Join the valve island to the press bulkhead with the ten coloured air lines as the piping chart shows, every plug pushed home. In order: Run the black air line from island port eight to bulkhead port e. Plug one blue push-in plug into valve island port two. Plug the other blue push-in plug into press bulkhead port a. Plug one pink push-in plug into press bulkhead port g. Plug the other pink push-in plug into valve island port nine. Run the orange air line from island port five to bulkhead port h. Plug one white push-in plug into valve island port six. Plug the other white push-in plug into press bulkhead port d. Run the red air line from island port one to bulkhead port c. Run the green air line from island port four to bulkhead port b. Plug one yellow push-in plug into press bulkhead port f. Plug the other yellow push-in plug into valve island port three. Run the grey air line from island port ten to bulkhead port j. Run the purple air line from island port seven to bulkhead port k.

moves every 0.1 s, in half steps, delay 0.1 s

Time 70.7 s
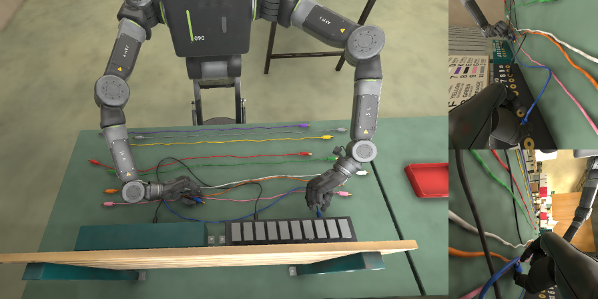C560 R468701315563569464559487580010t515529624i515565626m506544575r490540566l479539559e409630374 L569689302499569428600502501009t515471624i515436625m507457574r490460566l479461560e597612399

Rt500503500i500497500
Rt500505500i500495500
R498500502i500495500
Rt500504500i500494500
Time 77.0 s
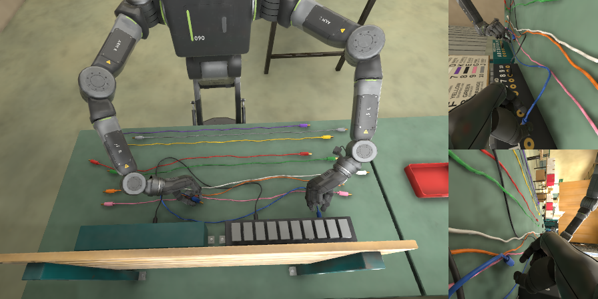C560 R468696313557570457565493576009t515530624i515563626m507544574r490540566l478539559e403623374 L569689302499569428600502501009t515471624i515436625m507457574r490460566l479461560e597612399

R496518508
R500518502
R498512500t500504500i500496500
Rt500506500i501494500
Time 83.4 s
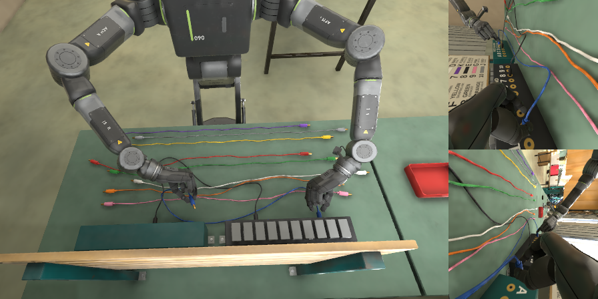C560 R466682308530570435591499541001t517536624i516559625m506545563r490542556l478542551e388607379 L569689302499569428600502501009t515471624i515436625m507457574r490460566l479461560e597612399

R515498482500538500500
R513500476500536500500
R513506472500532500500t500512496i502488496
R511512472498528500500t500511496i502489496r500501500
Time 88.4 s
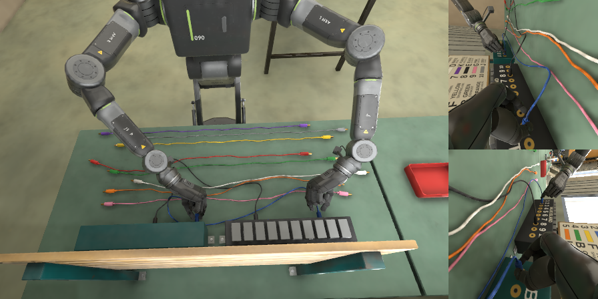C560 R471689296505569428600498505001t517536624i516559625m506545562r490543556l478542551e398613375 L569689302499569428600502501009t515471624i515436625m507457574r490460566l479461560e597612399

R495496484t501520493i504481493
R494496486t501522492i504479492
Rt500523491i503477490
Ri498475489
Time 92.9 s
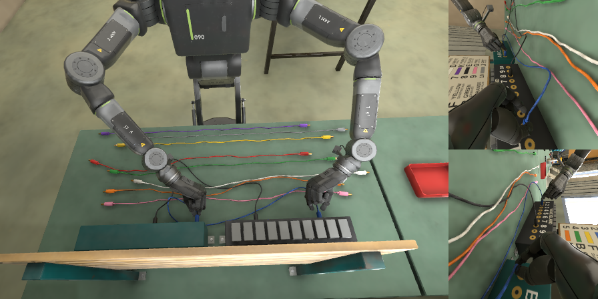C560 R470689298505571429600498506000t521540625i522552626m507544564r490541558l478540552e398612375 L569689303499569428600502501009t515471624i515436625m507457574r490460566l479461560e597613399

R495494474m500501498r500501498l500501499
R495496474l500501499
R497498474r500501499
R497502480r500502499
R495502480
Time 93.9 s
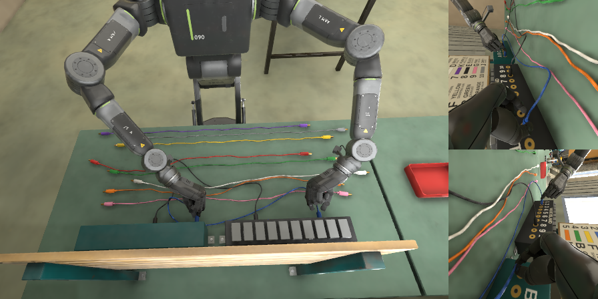C560 R470689297505570429600498506000t521540625i522553626m507545563r490543556l478541551e398612375 L569689303499569428600502501009t515471624i515436625m507457574r490460566l479461560e597613399

hold
R496502498i497484494
R500502514t495514495i497485494
R500502514
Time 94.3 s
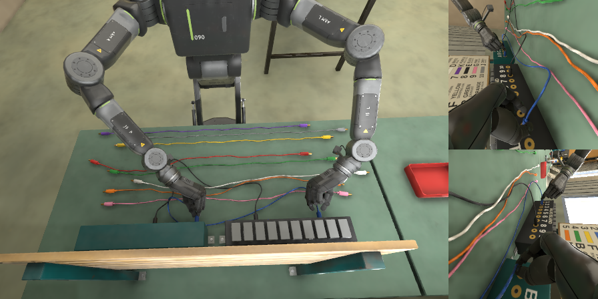C560 R470689299505570429600498505000t518540625i518553626m507545563r490543556l478541551e398612375 L569689303499569428600502501009t515471624i515436625m507457574r490460566l479461560e597613399

Rt499512496i502487496
Rt499510496i502489496
Rt499512496i502488496
Rt499509497i501491497
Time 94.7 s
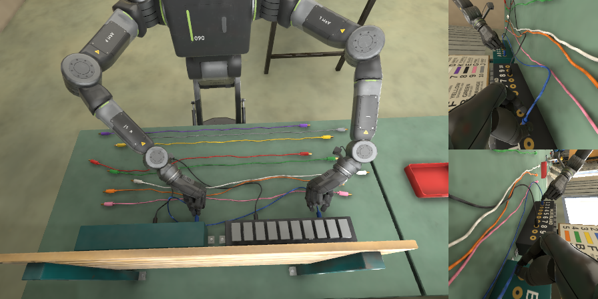C560 R470689299504569428600498505000t517539625i517552626m507545563r490543556l478541551e396612375 L569689302499569428600502501009t515471624i515436625m507457574r490460566l479461560e597613399

Rt499509498i501493498m500500502r499499502l501500501
Rm500499503r500499503l501499502
R498500504m500499503l501499503
Rm500499503r500499502
hold
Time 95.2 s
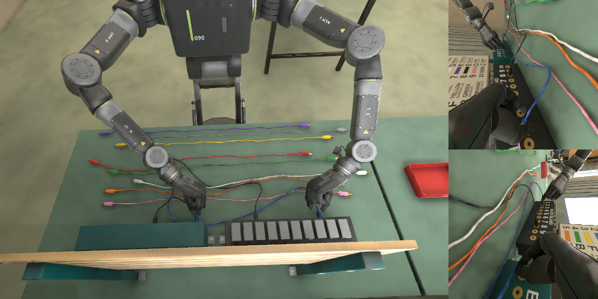C560 R470690300504569428600498505000t517540625i516553626m507544566r490542559l479540553e396612376 L569689302499569428600502501009t515471624i515436625m507457574r490460566l479461560e597612399

R498498502
Rr500500501
hold
Rt499506498i501493498m500500501l500500501
R498496500t499499499i500500499m500500503r500500502l500500502
Rt499493499i499508500m500500506l500500503
Rt498491499i498513500m500500506r500500502l500500503
Rt499491499i499513499r500500502
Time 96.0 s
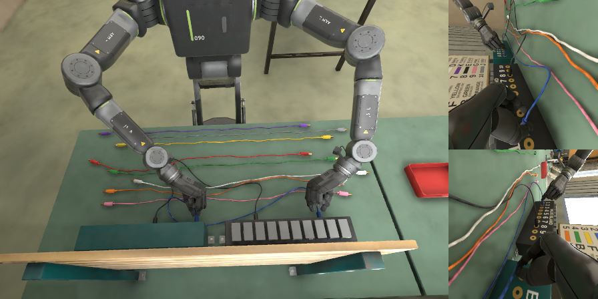C560 R470690299505570428600498505000t516537625i516555626m507543571r490541562l478540556e396612375 L569689302499569428600502501009t515471624i515436625m507457574r490460566l479461560e597612399

Rt499495500i499506499r500500502
Rt500498500i500500499r500500502l500499501
Ri500498500r500500502
hold
R498494504r500499501l501500501 L498494504
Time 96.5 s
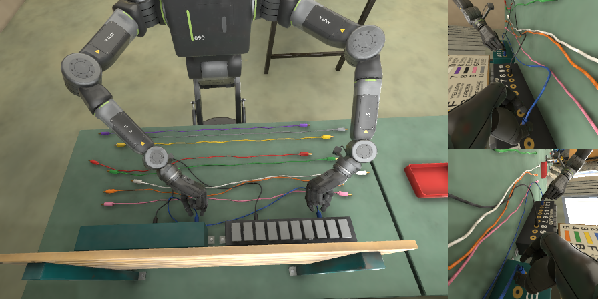C560 R470690299504569428600498505010t515529624i515564625m507544575r490541565l478539559e396612376 L569689302499569428600502501009t515471624i515436625m507457574r490460566l479461560e597612399

R500488506500502500500r500499501l501500501 L498488506500498500500
R498480508500508500500 L498480508500494500500
R494474512500512500500 L500474512500490500500
R482472513500518500500 L504470514500484500500
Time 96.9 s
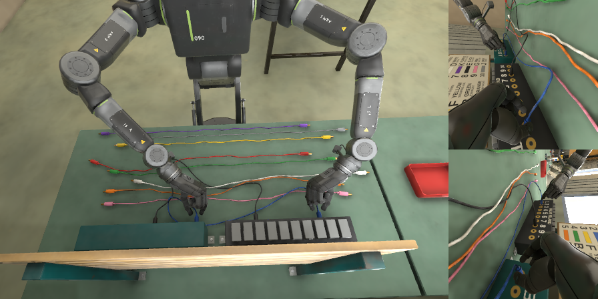C560 R470688300503570428600499502010t515529624i515564626m507544575r490540566l479539560e395610376 L569688303500570428600502502009t515471624i515436625m507457574r490460566l479461560e598611400

R467474515500524500500 L507472516500478500500
R456480515500530500500 L511478516500474500500
R444488512500534500500 L515488517500470500500
R434494510500536500500 L520494515500468500500
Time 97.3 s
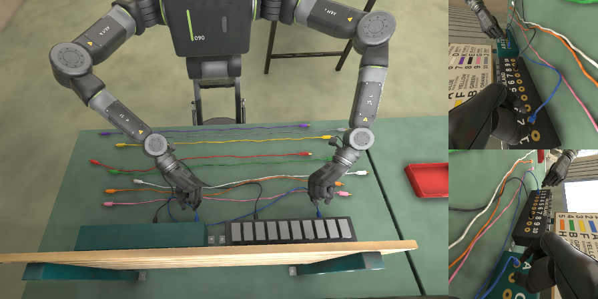C560 R464683303491570429599498486010t515529624i515564626m507544575r490540566l479539560e391605377 L571683306511570429598502517009t515471624i515436625m507457574r490460566l479461560e603606406

R430498508500538500500 L520496513500468500500
R430498508500538500500 L520496513500468498500
R430498510500538500500 L522498513500466498500
R430498510500538500500 L522498513500466500500
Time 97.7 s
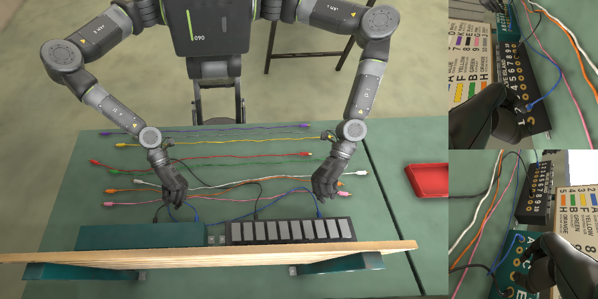C560 R449682304472570434592498460010t515529624i515564626m507544575r490540566l479539560e384606381 L577682308527570434592502539009t515471624i515436625m507457574r490460566l479461560e606605411

R430498508498538500500e486500510 L522498513500468500500
R430498508498538500500e486498510 L522496513500468500500
R430496508500538502500 L524496513500466500500
R430498508502538502500 L522498513500466500500
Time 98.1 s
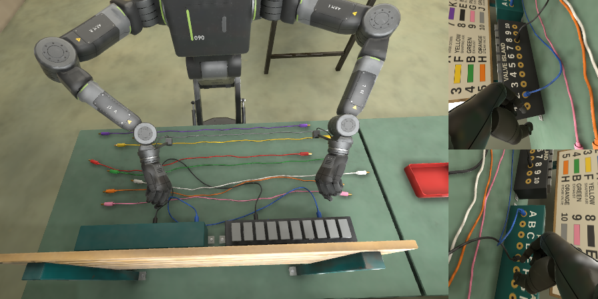C560 R434682306455569443577498436010t515529624i515564626m507544575r490540566l479539560e380606384 L582682311542570442580502561009t515471624i515436625m507457574r490460566l479461560e608607414

R430496506500538500500 L522496513500468500500
R430502508500538500500 L522498511498468498500
R430504508500538500500e498504502 L522504511500466498500
R430510506500538502500 L522510511500466500500
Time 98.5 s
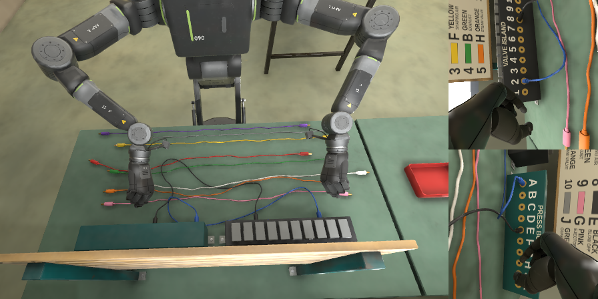C560 R417683308440570460554498416010t515529624i515564626m507544575r490540566l479539560e377607386 L588683314556570455560502580009t515471624i515436625m507457574r490460566l479461560e608610414

R430518506500538502500 L522518511500466500500
R432530506500538500500 L522528511500468498500
R432536506498538500500 L522536511500468498500e483518475
R436538506498536500500 L520538509500468500500e479518471
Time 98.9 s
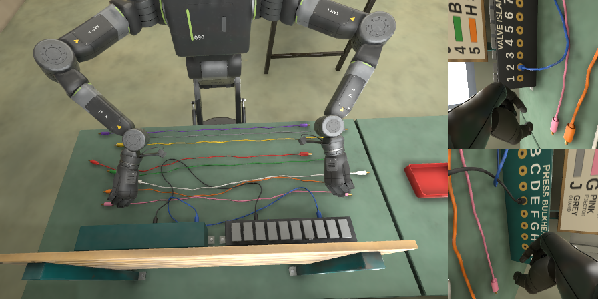C560 R402688309432570478529499404010t515529624i515564626m507544575r490540566l479539560e377611386 L594688317565570471539502592009t515471624i515436625m507457574r490460566l479461560e606613411

R444534504500532500500 L518534507500472500500
R456526503500526500500 L514526506500478500500
R470518505500518502500e510510494 L510518506500486500500
R484508503e508502494 L504508504500492500500
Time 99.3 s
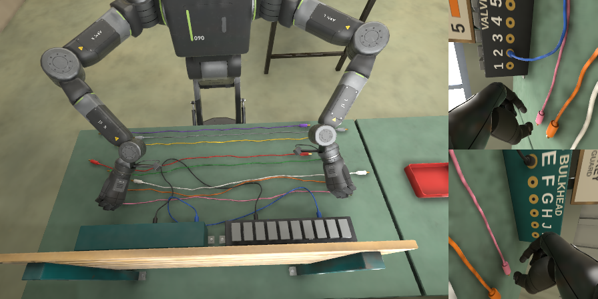C560 R392694310429570492509498400010t515529624i515564626m507544575r490540566l479539560e378615386 L597694318569570483523502597009t515471624i515436625m507457574r490460566l479461560e603616407

R494502502500504500500 L504502504
L500498502
R500498502500500500500
hold
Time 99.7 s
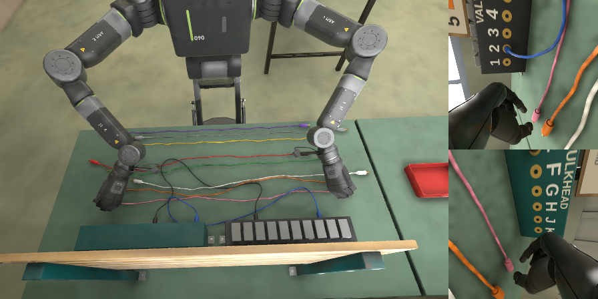C560 R390696311428569495505498400010t515529624i515564626m507544575r490540566l479539560e379615385 L598696319570570485519502598009t515471624i515436625m507457574r490460566l479461560e603617406

L498498502
R500506504 L498506500498496498500
R500516504 L498514498498492498500
R500522504 L498520500
R500518502 L500518502
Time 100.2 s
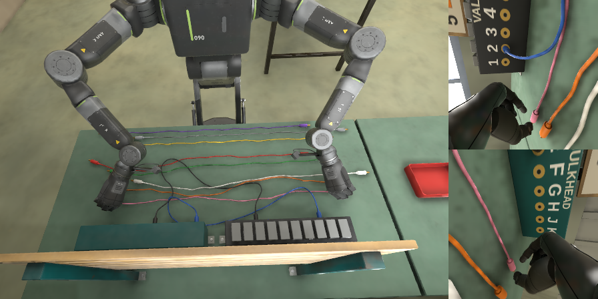C560 R390697311428569495505499400010t515529624i515564626m507544575r490540566l479539560e379617385 L598697318571569486517502599009t515471624i515436625m507457574r490460566l479461560e601618405

R502514502 L500514502
R502510502 L500510502
R500504502
Rt500502500i500497500 L498500502t500498500i500502500
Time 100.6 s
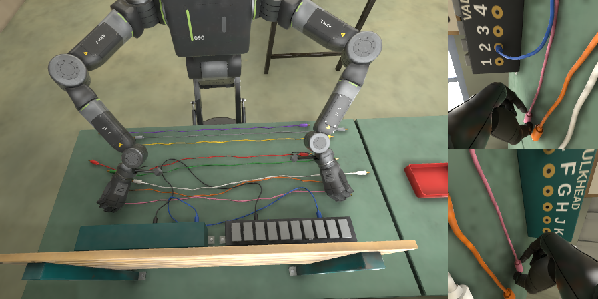C560 R390701311428569495505499400010t515529624i515564626m507544575r490540566l479539560e380619384 L598701318571569487516502599009t515471624i515436625m507457574r490460566l479461560e600620404

R498500500t500504500i501495500 L500500502t500496500i500504500
R500502500t500504500i501494500 L500500502t500496500
R500500502t500504500i501494500 Lt501496500i501504500
Rt500504500i500494500 Lt501496500i501504500
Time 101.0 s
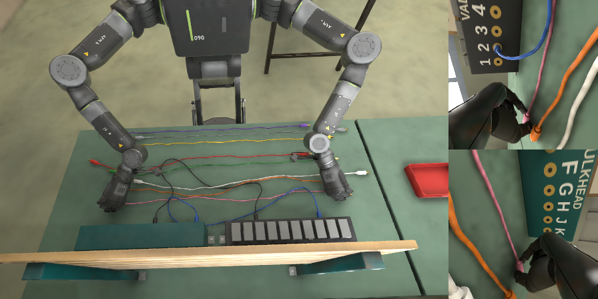C560 R390702311428569495505498400005t515532624i516560626m507544575r490540566l479539560e381619384 L598701318571569487516502599005t514468624i515439625m507457574r490460566l479461560e600621404

Rt501503499i501495498 Lt501496500i501504500
Rt501509497i502489496m500500497r500500498l500500498 Lt501497499i500503499
Rt502515495i503484493r500500497 Lt501491497i501509497m500500498r500500498l500500498
Rt502515495m500500497l501500497 L500500502t502485495i502515494m500500497r500500497
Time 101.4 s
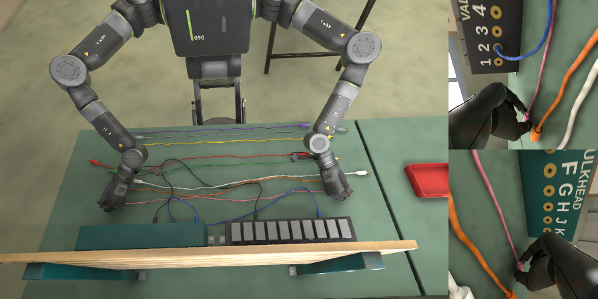C560 R390702311428569495505498400002t515534624i516558626m507544573r490540565l479539559e381619384 L598701318571569487516502599002t514466624i516441626m507457574r490460566l479461560e600621404

Rt502516494i503484493m500500497r500500497 Lt502489496i502511496m500500497l501500497
R500496502t503521492i504479491m500500497r500500497l501500498 L500496502t502484494i503517493m500500497r500500497
R502492502t502522491i504478490m500500497r500500497l500500498 L498492502t503479492i504521491m500500497r500500497l501499497
R502482500498496500500t502519493i504481492m500500497r500500497l500500498 L496482500500502500500t502481493i503519492m500500497
